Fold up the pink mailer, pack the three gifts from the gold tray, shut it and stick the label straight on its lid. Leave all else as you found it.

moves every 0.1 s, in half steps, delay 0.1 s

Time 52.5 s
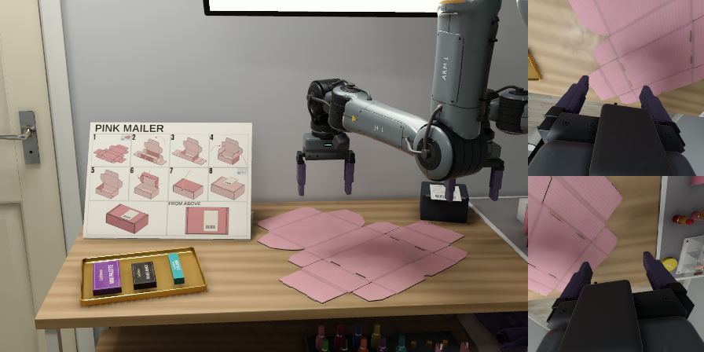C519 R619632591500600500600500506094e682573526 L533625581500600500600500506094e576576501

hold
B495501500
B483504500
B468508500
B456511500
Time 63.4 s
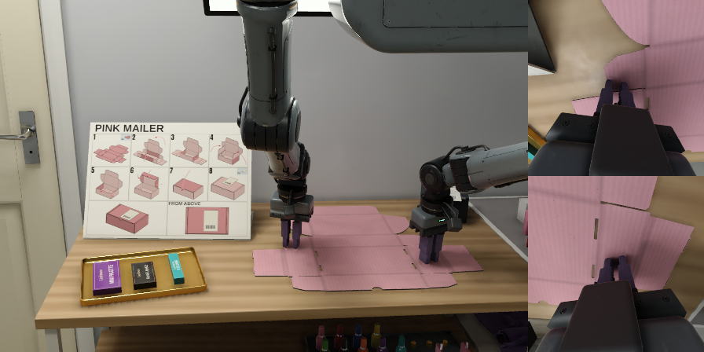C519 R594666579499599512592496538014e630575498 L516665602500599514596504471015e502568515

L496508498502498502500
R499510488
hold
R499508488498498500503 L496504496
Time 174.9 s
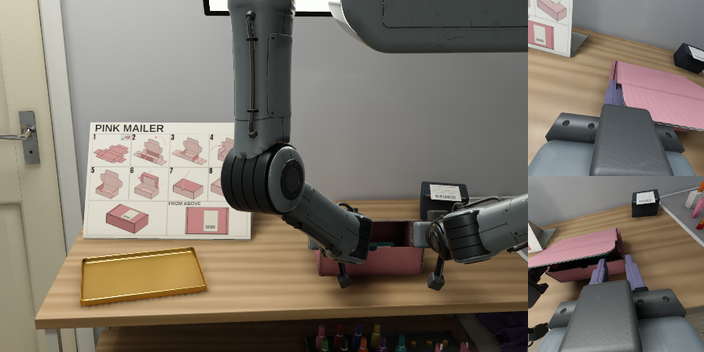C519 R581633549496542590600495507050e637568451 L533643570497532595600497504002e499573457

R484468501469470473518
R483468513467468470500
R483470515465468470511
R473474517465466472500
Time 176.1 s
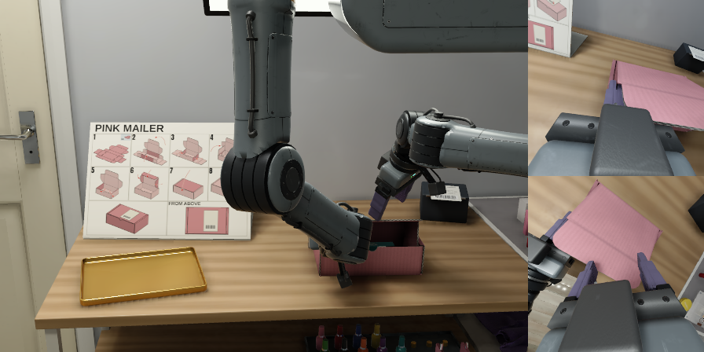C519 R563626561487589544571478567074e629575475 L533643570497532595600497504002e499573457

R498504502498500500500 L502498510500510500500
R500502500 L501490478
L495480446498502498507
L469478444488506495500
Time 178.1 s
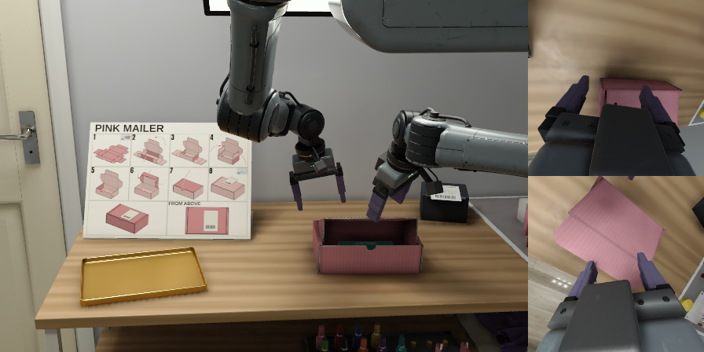C519 R563626561487589543571478567075e629575475 L539643607520597510598480496093e497561527

L561554489
L535548480
L515532483498500500500
L504514490
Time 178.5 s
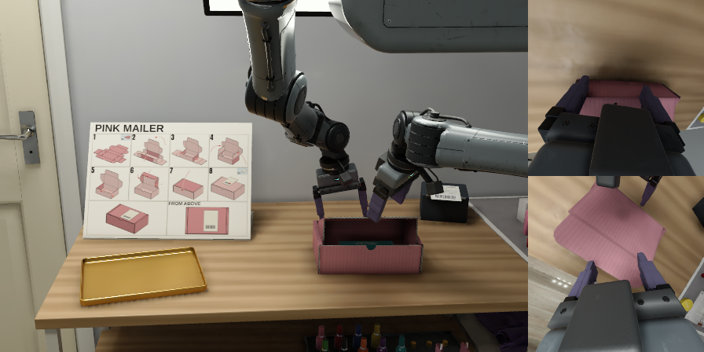C519 R563626560487589543571478567075e629575475 L549652605519598506598481497093e505558531

hold
L498504496500500500500
L498504496
R502502502502500500500
R504502504514498501500
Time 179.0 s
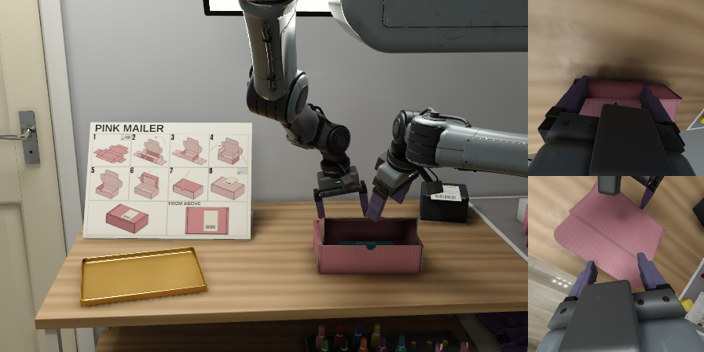C519 R563626561487589543571478567075e629575474 L549652605519598507598481497094e506558531

R504502506528496499500
R504504506534498500500
R504508504534500500500
R506514504528502499500
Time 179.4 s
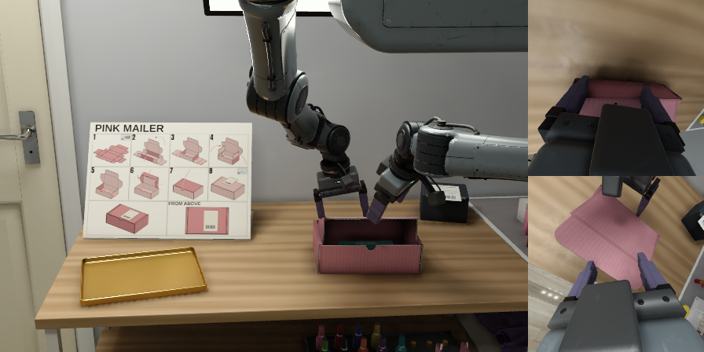C519 R563626560485580558570467564076e634574469 L549652605519598507598481498094e506558531

R504516506522502497500
R503516512518498495500
R503516518514496493500
R501510524511492488500
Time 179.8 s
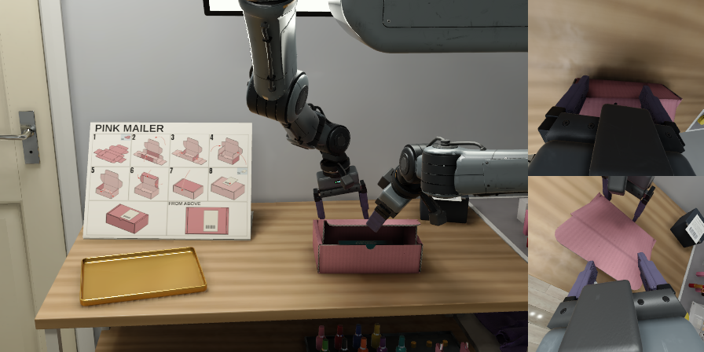C519 R563630559484571568567457561076e636573468 L549652606519598508598481499093e506558531

R499504530513490485500
R496502534515486481500
R494504536515484477500
R498510534511482476500
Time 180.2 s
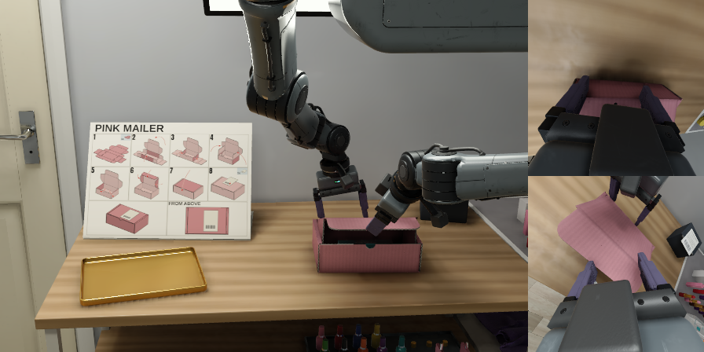C519 R561631563485569571552445565075e636574473 L549652606519598508598481498093e505558531

R499516526505480476500
R499518528499480476500
R496520534491480478500
R494520536483482483500
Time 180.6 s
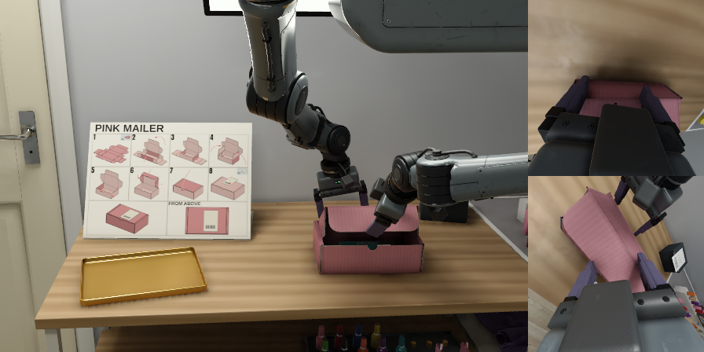C519 R561633567485572568534439572075e636575481 L548652606519598508598481499093e505558531

R494522536475484487500
R495518530471486489500
R497516524470488491500
R499520516470494497500
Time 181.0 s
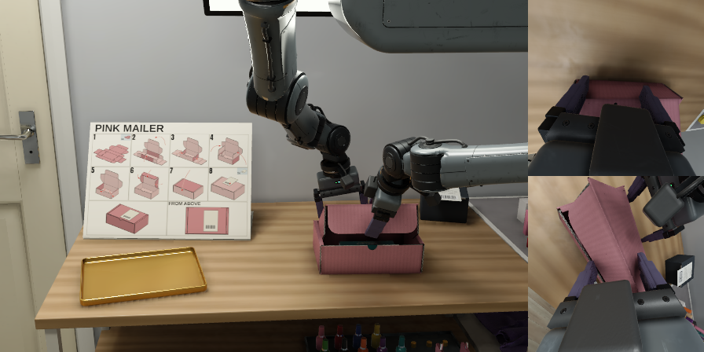C519 R559638574486585550519452586075e631576488 L549652605519598507598481498094e505558531

R502528510470498499500
R502534504468500499500
R502536500470500499519
R505528488480500501500
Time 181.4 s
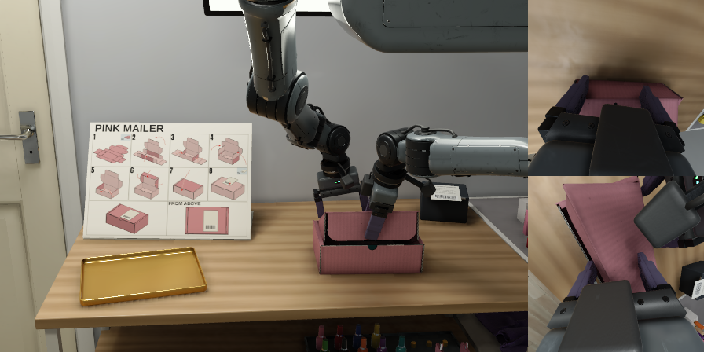C519 R559643576486594530516473595076e620576489 L549652605519598507598481498094e505558531

R507520482
R509516484
R506514490
R502516498500502500500
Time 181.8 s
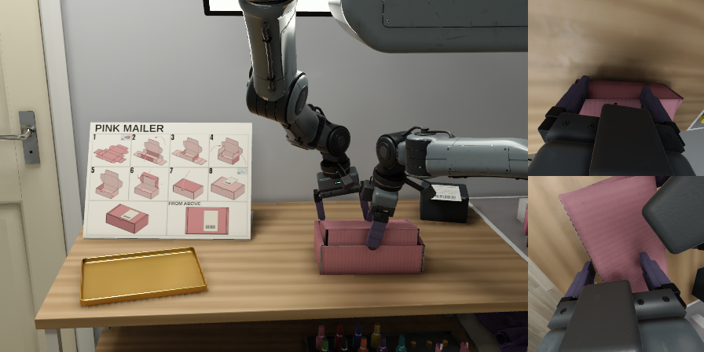C519 R560647573486596525516478596094e620576488 L549652604519598506598481497093e505558531

R500524498502500500500
R500528496502500500500
R500526496502500500500
R500522498
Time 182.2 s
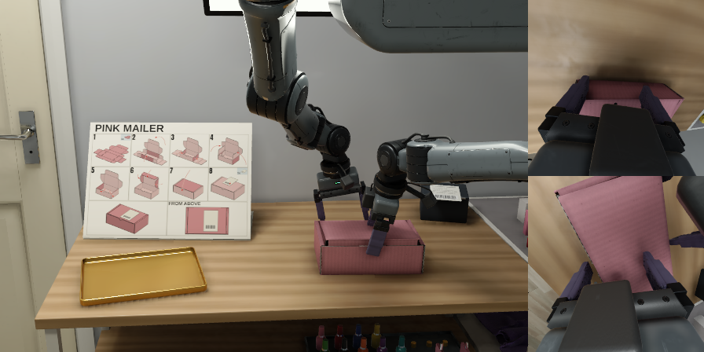C519 R560651573486595527517475595094e620576488 L549652604519598506598481497094e505558531

R500518498
R500516496498500500500
hold
hold
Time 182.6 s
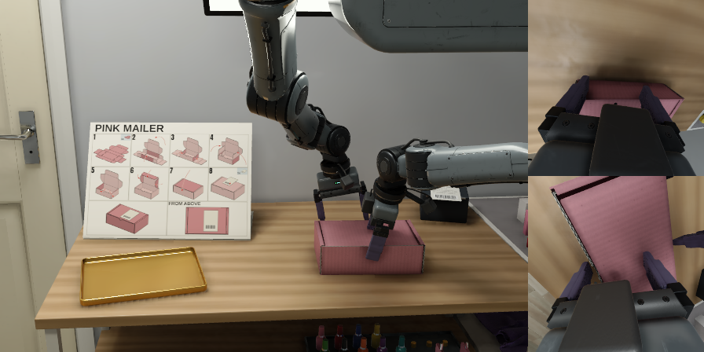C519 R560652573486595529517473595094e621576488 L549652604519598506598481497093e505558531

hold
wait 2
L498500496
hold
hold
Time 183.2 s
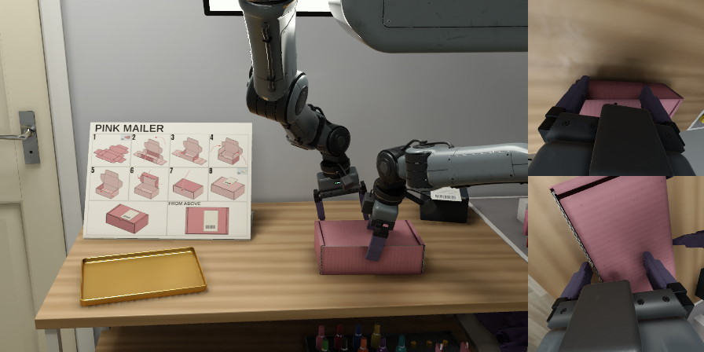C519 R560652573486594530517473595094e621576488 L549652604519598507598481497094e505558530

R504484500496498500500 L498484498
R512452507500498500492 L498466500500502500497
R529424527512498501500 L498452504504502500500
R552418544524496501483 L498448504506504500488
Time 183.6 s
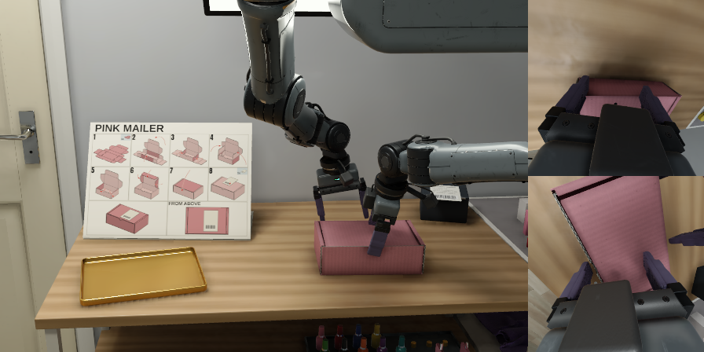C519 R562645575486594531516471594094e626576487 L548647604519598507598481497093e503560528

R569424559536496500500 L494458496510506502500
R579432570542496498489 L490466494518510505487
R583446576546494498500e572486497 L489474487522514505500
R582466578546494498490 L487480487526516505486
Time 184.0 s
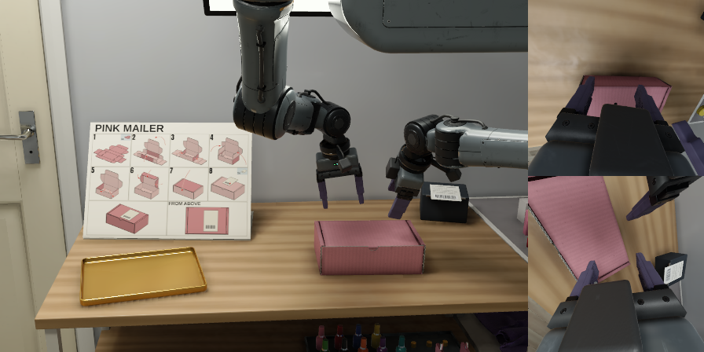C519 R580628591485579559512442581067e642574487 L546637603517597518598485487068e496565520

R586494578548494498500 L485484485528516505500
R590516580550494498489 L485484485528516505486
R590528580550494498500 L487484485526518505500
R586532578548494498494 L487484485526518503491
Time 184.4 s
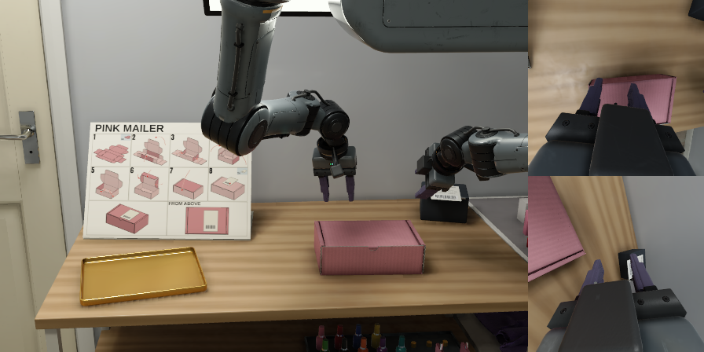C519 R597629606483557581508419558046e652571490 L543634600516593534596493474041e482567512

R575530568540496500500 L489488487524514503500e437490483
R558524549530498499500 L490490490518510503500
R531514527518498499500 L494494496510506502500
hold
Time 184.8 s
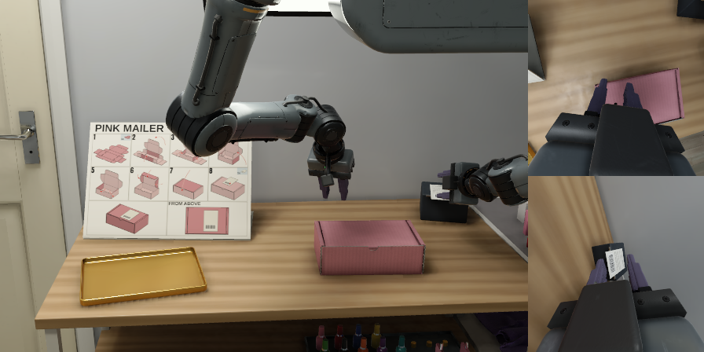C519 R612634620481533593506406535040e651571497 L541631598518587546593500464033e471565509

L500500500
R500500500
R500500500
hold
L500500502
